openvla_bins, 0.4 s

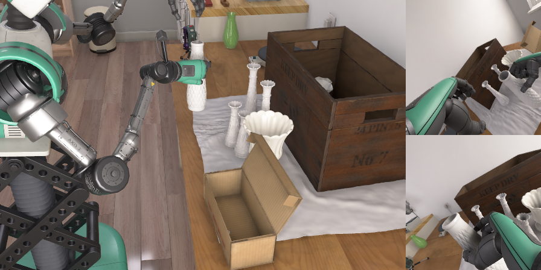R -19 -224 1421, 8 -18 98, 100 3 -8, 25, tips 16 19 124, 14 74 125, 6 45 63, -10 42 56, -22 42 51. L -50 -401 1461, 29 81 51, -88 3 46, 63, tips 15 -8 124, 21 -85 126, 4 -86 125, -12 -86 122, -28 -88 109. Camera 858, 0 -83 -55

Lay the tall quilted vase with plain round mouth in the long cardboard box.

137 159 80 75 118 121 27 126 128 128 128 128 128 128 128 128 128 128 128 128 128 128 120 110 160 128 128 128 167 128 128 128 128 128 128 128 128 128 128 128 128 128 128 128
